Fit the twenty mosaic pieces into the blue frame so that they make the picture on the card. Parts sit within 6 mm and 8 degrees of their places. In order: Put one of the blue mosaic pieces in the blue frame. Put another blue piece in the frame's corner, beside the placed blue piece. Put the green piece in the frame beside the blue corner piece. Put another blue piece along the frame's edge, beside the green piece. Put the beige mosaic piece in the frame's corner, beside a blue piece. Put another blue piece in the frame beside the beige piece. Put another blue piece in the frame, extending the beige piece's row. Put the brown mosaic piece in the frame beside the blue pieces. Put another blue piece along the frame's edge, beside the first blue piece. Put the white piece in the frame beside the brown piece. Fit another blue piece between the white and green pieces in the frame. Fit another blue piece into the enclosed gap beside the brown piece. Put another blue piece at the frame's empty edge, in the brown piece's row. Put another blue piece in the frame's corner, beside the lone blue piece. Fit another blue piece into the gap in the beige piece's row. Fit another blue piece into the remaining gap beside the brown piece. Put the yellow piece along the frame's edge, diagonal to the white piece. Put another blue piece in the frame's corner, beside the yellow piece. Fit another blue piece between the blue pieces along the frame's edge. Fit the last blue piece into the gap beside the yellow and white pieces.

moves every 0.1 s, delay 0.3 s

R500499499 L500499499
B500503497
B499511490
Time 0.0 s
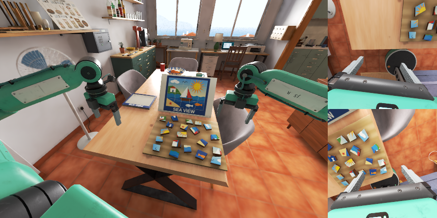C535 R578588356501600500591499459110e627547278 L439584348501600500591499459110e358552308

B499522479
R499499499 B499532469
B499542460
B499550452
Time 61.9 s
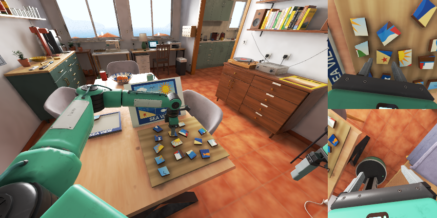C535 R602584283500600500591500459110e657551211 L511635380500600500513500401056e423561356

L499512499
L500508499
L500504499500500499500
L499501499
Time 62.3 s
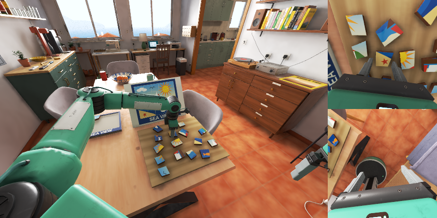C535 R602584283500600500591500459110e657551211 L511640380500600500513500401056e423563356

hold
hold
L500499500500500500475
hold
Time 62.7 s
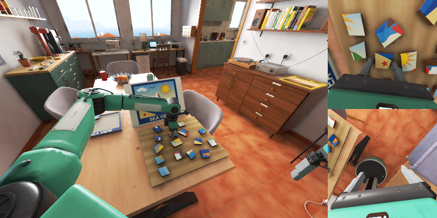C535 R602584283500600500591500459110e657551211 L510642380501600500513500401056e423564356

hold
hold
hold
hold
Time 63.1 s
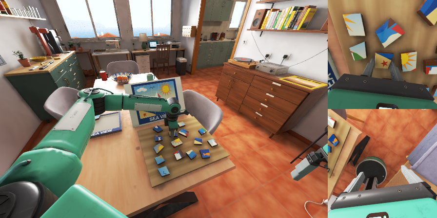C535 R602584283500600500591500459110e657551211 L511642380501600500513500401043e423564356

L499494499
L499487499
L499481499
L498478499e499488500
L490480499500497500500
L479484499500493500500
L461491498499487500500
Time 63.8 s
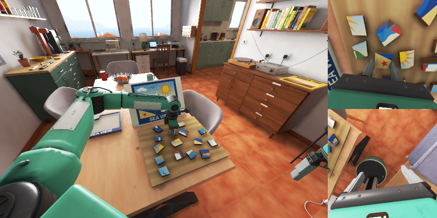C535 R602584283500600500591500459110e657551211 L511637380501600500513500401043e422563356

L446494498500482500500
L437497498500479500500e448498479
L434499498500477500500e448497475
L434500498499477501500
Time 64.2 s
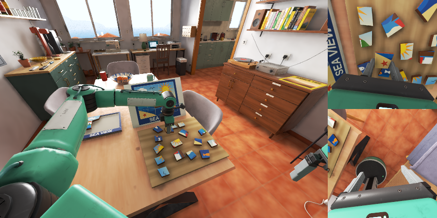C535 R602585283500600500591500459110e657551211 L502632380501600500523500403043e413560353

L434499498500477501500
L433499499500477501500
L434500499500478500500
L434499500500478500500
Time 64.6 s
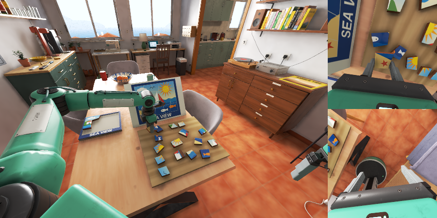C535 R602584283500600500591500459110e657551211 L474630379501600500553500415043e390558342

L435499501500478500500
L434500501500477501500
L434501501500477501500
L434501502500477500500
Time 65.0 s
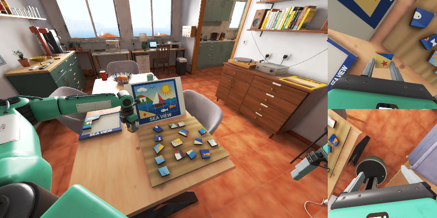C535 R602584283500600500591500459110e657551211 L446630379501600500579500438043e370560326

L435502503500478500500
L435504503500478501500
L436505503500478501500
L437504504500478500500
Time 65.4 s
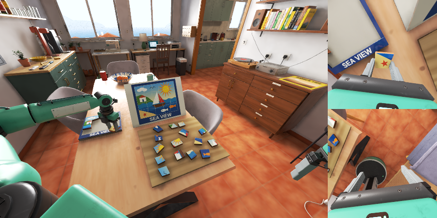C535 R602584284500600500591500459110e657551211 L418631380501600500595500468043e358561310

L441503504501479500500e494502483
Re501502501 L452503503501483501500e495504488
L464501502500488501500
L480499501500493500500
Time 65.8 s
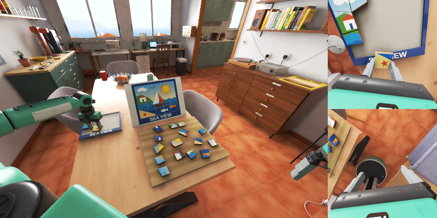C535 R602584284500600500591500459110e657551212 L390633382500600500600500501043e352561298

L491500499500496500500
L497499499
hold
hold
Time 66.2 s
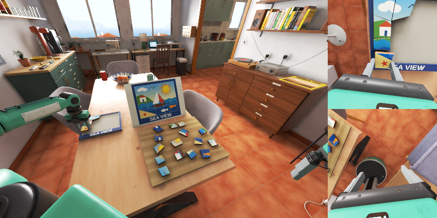C535 R602584284501600500591500459110e658551212 L373635383500600500598500520043e351562294

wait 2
L501498499
L502498499
L503498498
L502498498
hold
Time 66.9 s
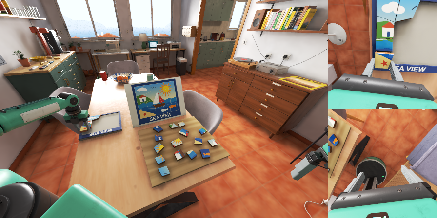C535 R602584284501600500591500459110e657551212 L372635383500600500598500522043e351562294

hold
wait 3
L500499499501500501500
L499501498
L499502498501499501500
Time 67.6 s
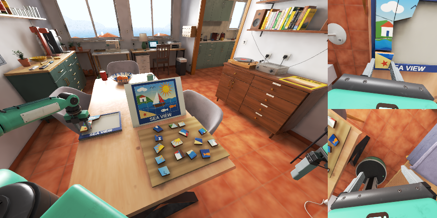C535 R602584284501600500591500459110e657551212 L373634383500600500598500522043e351562294

L499503499
L500504499
L501504499
L501504499
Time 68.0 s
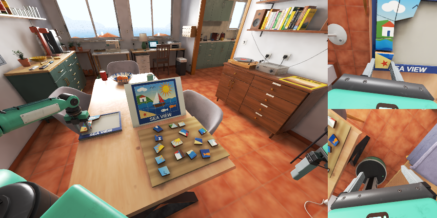C535 R602584284501600500591500459110e657551212 L373636383499600501597501522043e351562294

L500504499
L500504499
L500504499
L500504499
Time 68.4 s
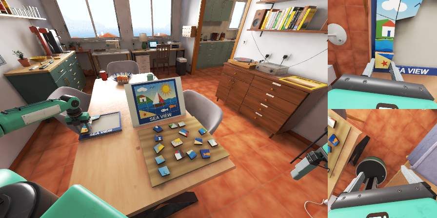C535 R602584284501600500591500459110e657551212 L373638383499600501597501522043e351562294

L500503498
L500502498
L500498499
hold
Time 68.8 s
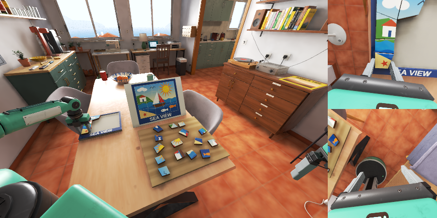C535 R602584284501600500591500459110e657551212 L372640383499600501597501522043e351562295

hold
hold
hold
hold
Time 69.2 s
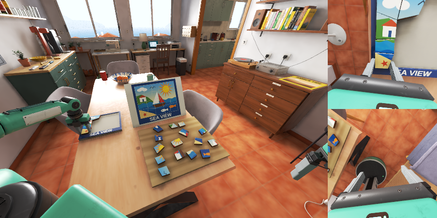C535 R602584284501600500591500459110e657551212 L372640383499600501597501522043e351562295

L500499498500500500510
L500499498500500500508
hold
hold
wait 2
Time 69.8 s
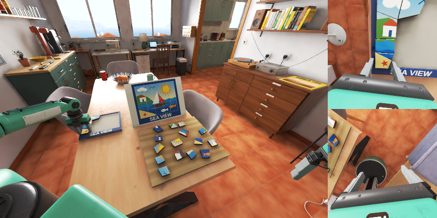C535 R602584284501600500591500459110e657551212 L372640383499600501597501522051e351562295

L501494499
L501489499500500501505
L502484499500501501500
L507481499500502500500
L522483497500507500500
L540487495500512500500
L555492493500517500500
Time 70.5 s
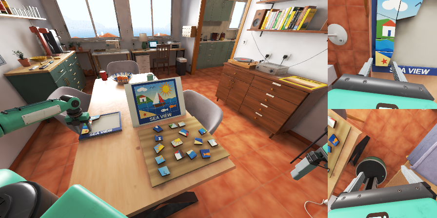C535 R602584284501600500591500459110e657551212 L373637383498600501598502522056e351562294

L563495493500520500500
L567498493499521500500
L568499493499521500500
L567499493500521500500
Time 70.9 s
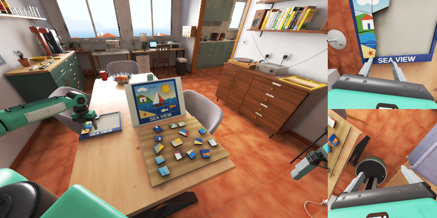C535 R602584284501600500591499459110e657551212 L388632381498600501600501505056e352562297

L568499492500521500500
Re500500500 L568499492499521499500e526497539
L568499493499521499500e530495541
L567498493500521500500
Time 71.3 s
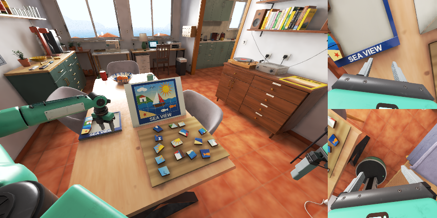C535 R602584284501600500591499459110e657551212 L417631379498600501597502474056e357562309

L567499492500522500500
L567499493500522499500
L568499493500521499500e547499540
L567499492500520500500e551496536
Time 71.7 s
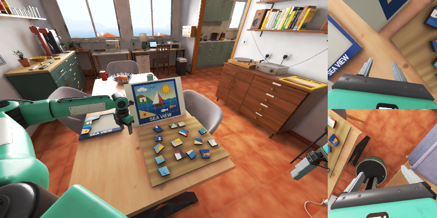C535 R602584284501600500591500459110e657551212 L446631376499600501584502445056e370561325

L567499492500521500500
L568499492500521499500
L568500493500521499500
L567501493500521499500e561502523
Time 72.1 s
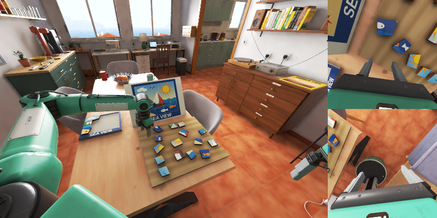C535 R602584283501600500591499459110e657551211 L479631372499600501559501419056e395560346

L567502492500521500500e565500519
L566503493500521500500e566502514
L567504493500521499500e564507509
L564504493500520499500e563506505
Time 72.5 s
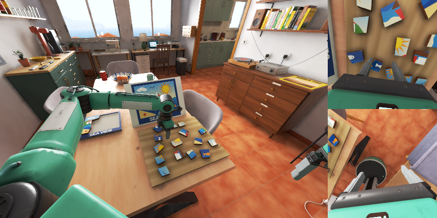C535 R602584283501600500591500459110e657551211 L505632370499600500534501406056e414561354

L560503493500519499500
L549501494500516499500
L536501495500512499500
L520501498500507499500
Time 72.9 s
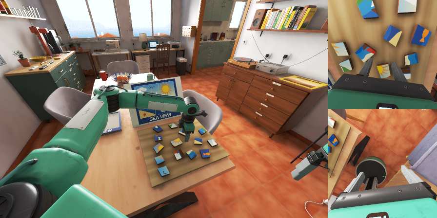C535 R602583283500600500591500459110e657551211 L533633367499600500504500400056e442561358

L509500499
L502499500
hold
hold
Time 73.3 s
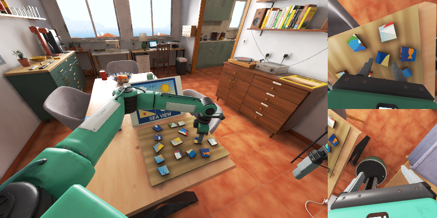C535 R602582283500600500591500459110e656550212 L550633365500600500485500401056e458563357

L499499499500501500500
hold
hold
hold
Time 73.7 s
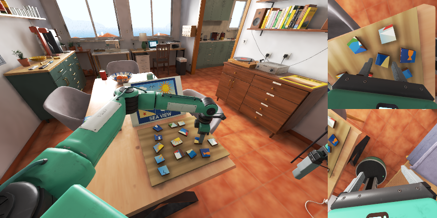C535 R602582283500600500591500459110e657550212 L551633365500600500485500401056e459563357

hold
L498499500
L497500500
L497500500
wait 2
L499502499
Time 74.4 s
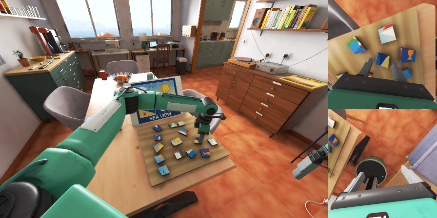C535 R602582283500600500591500459110e656550212 L551633365500600500484500401056e459563357

L499506499
L499510499
L499511499501499499500
L499510499
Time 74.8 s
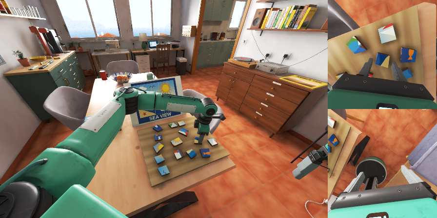C535 R602582283500600500591500459110e657550212 L550634365500600500484500401056e459563357

L498507499500500500500
L498504500
hold
hold
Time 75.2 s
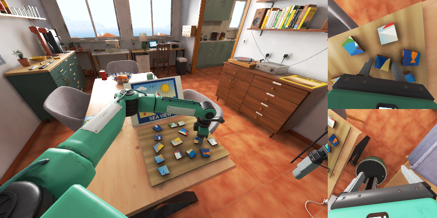C535 R602582283500600500591500459110e657550212 L550639365501600501485501401056e459566357

L499499499500500500474
hold
hold
hold
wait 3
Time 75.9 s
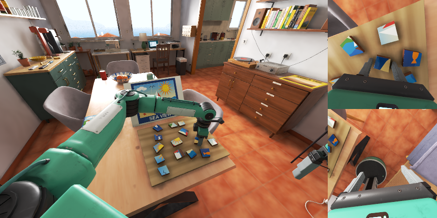C535 R602582283500600500591500459110e657550212 L550640365500600500485500401056e459567357

hold
L499494499
L499488499
L499481500
L497477500
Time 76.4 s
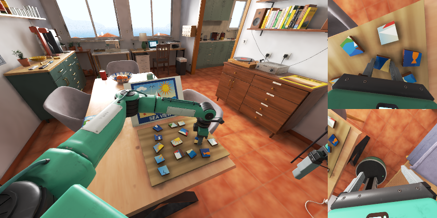C535 R602582283500600500591500459110e657550212 L550640365500600500485500401044e459567357

L490479500
L479485501500499500500e481489503
L461491504500497500500
L445494505500496500500
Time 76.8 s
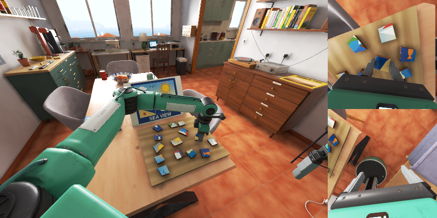C535 R602582283500600500591500459110e656550212 L550632365500600500485500401044e458563357

L435498505500495500500
L433499506500495500500e439498495
L432499507500496500500e438496490
L433499507500496500500e438498486
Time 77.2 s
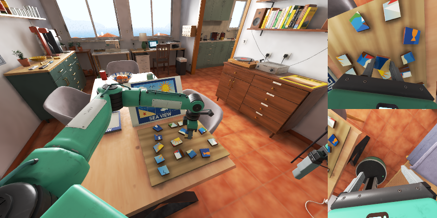C535 R602582283500600500591500459110e656550212 L532628367500600501489501401043e443560358

L433500507499495501500e440499482
L433499507499495501500
L432500507500496501500
L433499508500496501500
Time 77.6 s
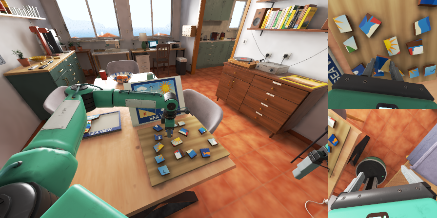C535 R602582283500600500591500459110e657551212 L503629370501600501496501400043e415559354

L433499508500495501500
L433499508500495500500e454500466
L434499508500496500500e458500465
L434499509500496500500e462501464
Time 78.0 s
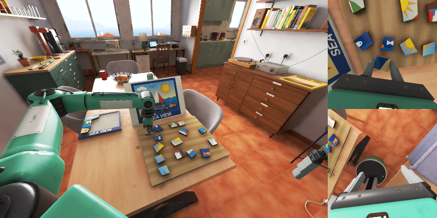C535 R602582283500600500591500459110e657550212 L475628373500600500503500400043e391559343

L434500510500495501500e467501465
L435500510500495501500
L435501510500495501500
L434503510500495500500
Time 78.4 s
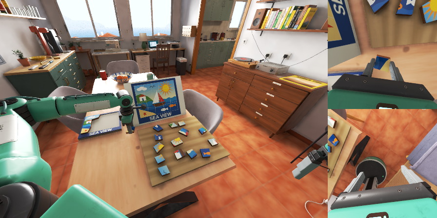C535 R602582283500600500591500459110e657550212 L446629377501600500509500400043e371560327

L434503511501496500500
L436504511501496500500
L438504510500495501500
L442504510500496501500
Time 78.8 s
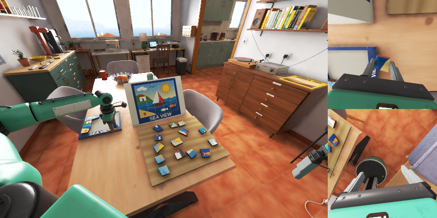C535 R602582283500600500591500459110e657550212 L418630382500600500517500401044e360561313

L453503509500497500500
L465502506500497500500
L478500503
L490499501
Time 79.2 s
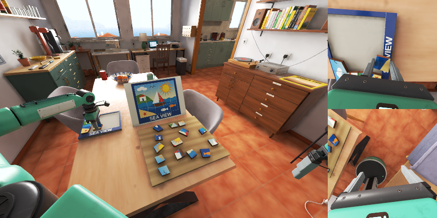C535 R602582284500600500591500459110e657550212 L392632387500600500522500402044e355561303

hold
L500498499
hold
hold
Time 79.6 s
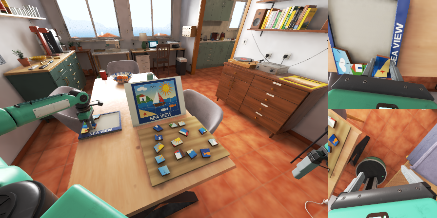C535 R602582284501600500591500459110e657550212 L383633389500600500524500403044e354561302

hold
hold
L502498499
L503498499
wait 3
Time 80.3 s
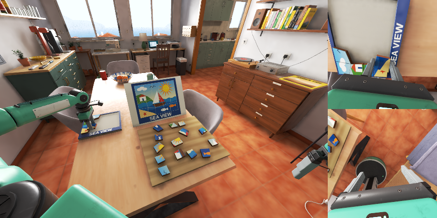C535 R602582284501600500591500459110e657550212 L384633389500600500524500403044e354561302

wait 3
L499499498
L498501498501499501500
L498502498
L499503499
L500504499
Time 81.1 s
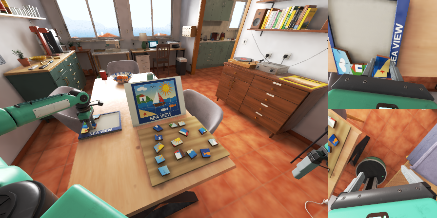C535 R602582284500600500591500459110e657550212 L384633388500600500524500403044e354561302

L501504499
L501503499
L500503499
L500503499
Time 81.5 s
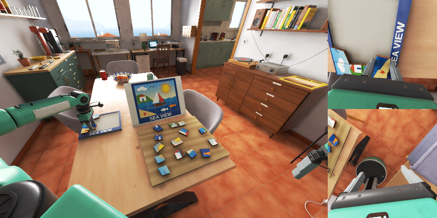C535 R602582284501600500591500459110e657550212 L383635388499600501525501403044e354561301

L500503499
L500503499
L500503498
L500503498
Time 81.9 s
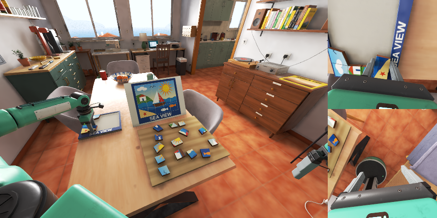C535 R602582284501600500591500459110e657550212 L383637388499600501525501403044e354562302

L500503498
L500502499
L500498499
hold
